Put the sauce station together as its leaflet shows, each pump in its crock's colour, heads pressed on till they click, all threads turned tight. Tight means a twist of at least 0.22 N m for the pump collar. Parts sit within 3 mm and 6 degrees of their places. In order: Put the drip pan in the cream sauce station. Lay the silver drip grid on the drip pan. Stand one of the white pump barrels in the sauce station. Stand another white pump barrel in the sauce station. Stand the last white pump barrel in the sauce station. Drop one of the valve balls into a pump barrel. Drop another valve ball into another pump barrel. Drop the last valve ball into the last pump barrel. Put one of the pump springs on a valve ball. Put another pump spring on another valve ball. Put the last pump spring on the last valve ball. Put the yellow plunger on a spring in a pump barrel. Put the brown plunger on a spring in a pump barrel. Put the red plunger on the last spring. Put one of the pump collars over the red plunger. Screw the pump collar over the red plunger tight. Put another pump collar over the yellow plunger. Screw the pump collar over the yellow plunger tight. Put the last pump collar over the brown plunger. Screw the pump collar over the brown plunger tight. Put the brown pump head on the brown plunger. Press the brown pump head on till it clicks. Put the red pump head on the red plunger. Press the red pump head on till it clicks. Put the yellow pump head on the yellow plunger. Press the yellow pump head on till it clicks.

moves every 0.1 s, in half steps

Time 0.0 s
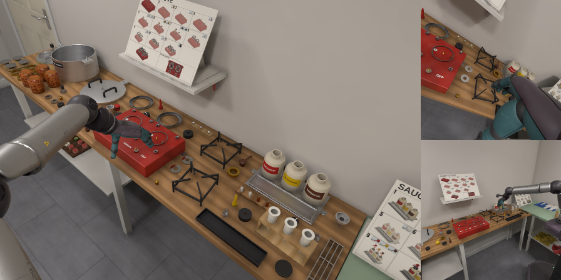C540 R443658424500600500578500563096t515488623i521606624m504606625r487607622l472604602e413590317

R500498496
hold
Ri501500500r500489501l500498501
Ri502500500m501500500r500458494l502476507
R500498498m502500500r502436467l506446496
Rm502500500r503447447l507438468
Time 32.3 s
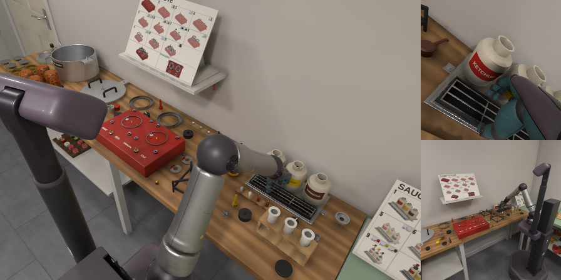C540 R576719443500600499564501577052t515514624i524581626m506580625r490540565l478540559e510614373

R502408472500490500500t502533492i498483497m500483495r500500497
R504390446500484500500t499495501i500501500m500502501r500500501l500499501
R506390416500480500500t499484502r500500502l500500502
R505402390500478500500l500500502
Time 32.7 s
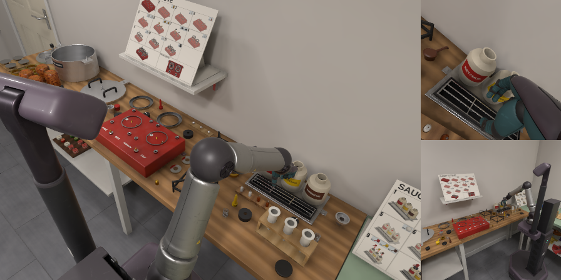C540 R576703435500600499557501582046t515518624i523579625m506579625r491540565l479539559e507608362

R509424370500478500500m500504500r500500501l500500501
R509440360500478500500
R510458352500478500500
R508470350500478500500
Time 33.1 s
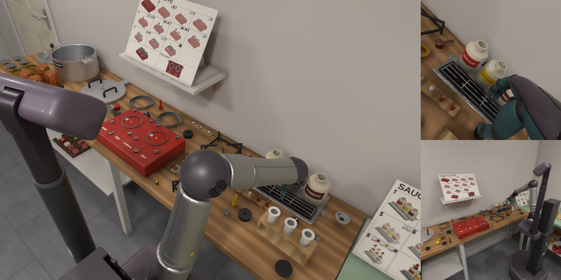C540 R578695416500600499548500588053t515513624i523580626m506581625r491540566l478539560e503602347

R508482348500478500500
R508490354502480500500
R508500374502482500500
R505508400500486500500
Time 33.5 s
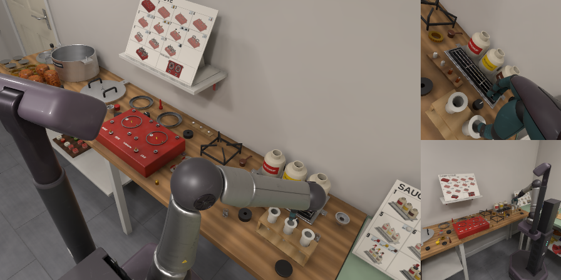C540 R580692394500600500538500592053t515512624i523580626m506581625r491540566l478539560e499600339

R504508436500490500500
R500506466
hold
hold
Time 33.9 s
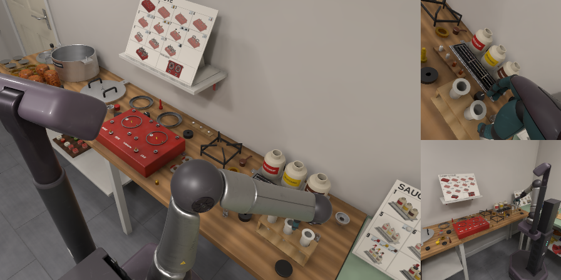C540 R580694386500600500534500594053t515512624i523580626m506581625r491540566l478539560e499600337

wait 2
R496508502
R490518503
R488530503
R490534503
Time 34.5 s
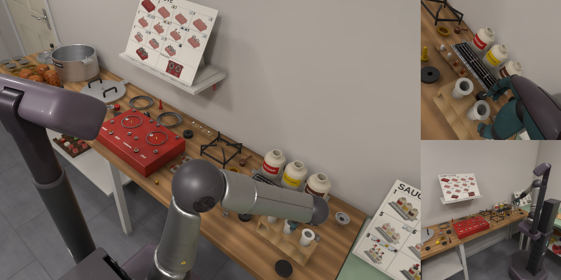C540 R579697386500600500534500594053t515512624i523580626m506581625r491540566l478539560e500600338

R494530502
R496522500t500506500i500495500m500495500
R498514498
Ri500495500
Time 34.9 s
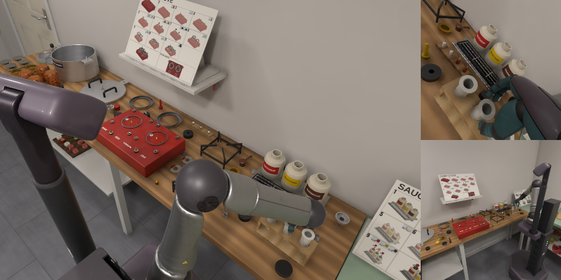C540 R578700387500600500534500594046t515516624i523577626m506577625r491540566l478539560e501601338

Rt500504500i500495500m500495500
Rt500504500i500495500m500495500
Ri500495500
Rt500504500i500494500m500495500
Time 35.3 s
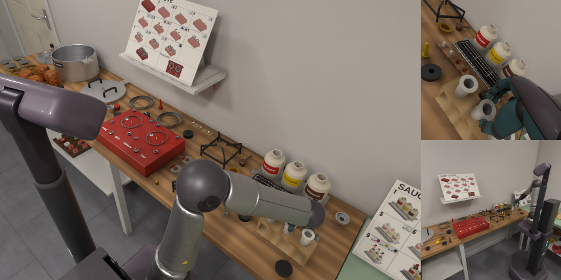C540 R578701387500600500534500594038t515520624i523572626m506572625r491540566l478539560e502601338

Rt500499500i500499500m500495500
Rt500501500i500498500m501500500
Rt501511498i500495499m500497499r499500499l500500499
Rt502522495i499490497m500494497r500500497l501500497
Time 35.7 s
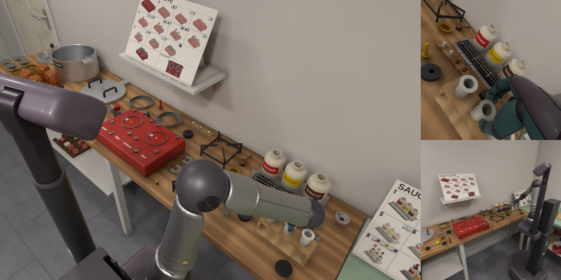C540 R578701387500600500534500594036t515519625i524570626m506570625r490540566l478539560e502601338

R500494498m500492497
R498474498t501520495i499489497m500491497r500500497
R500444498r500500497l501501497
R498410500
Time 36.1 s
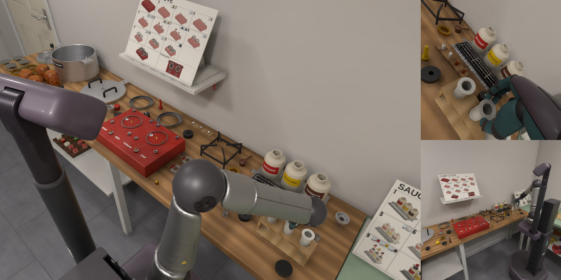C540 R578696387500600500534500594033t515522624i525570625m506570625r490540562l479540556e500601338

R500382500t502519496r500500497
R498366500498504500500t502518496r500500497l500500498
R500362506498510502500
R498370528500522502500t503519496r500501497l500500498
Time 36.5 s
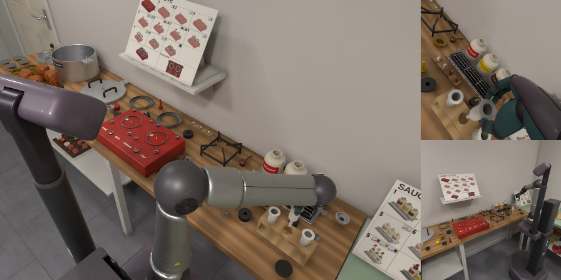C540 R578679387500600500536500593033t515522624i525569625m506570625r491540559l479540553e492599335

R500382556500534502500
R500402588500542500500
R503422612500548500500r499501499l500501499
R504442629500550498500
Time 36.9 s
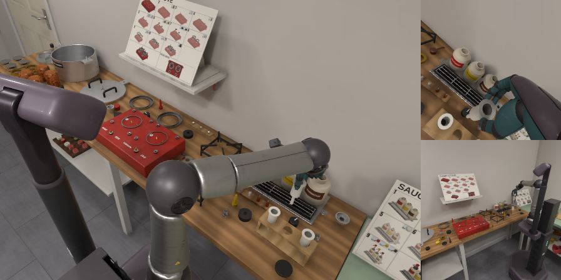C540 R579661401499600499556501583033t515522624i525569625m506570625r490541557l479541552e489599335

R503456636502550498500
R503468640502550498500i497489498r500502499l500501499
R503476642502552498500
R505486643502552500500
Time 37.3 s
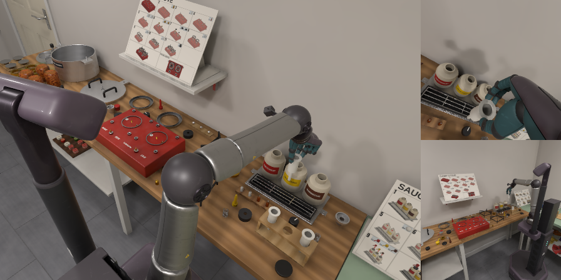C540 R579656423500600499576501565034t516521624i524570626m506570625r490543556l478542551e494600341

R505494645502552498500t502520495
R505502645502552498500
R503508642502552498500
R503518640502550498500i499488497
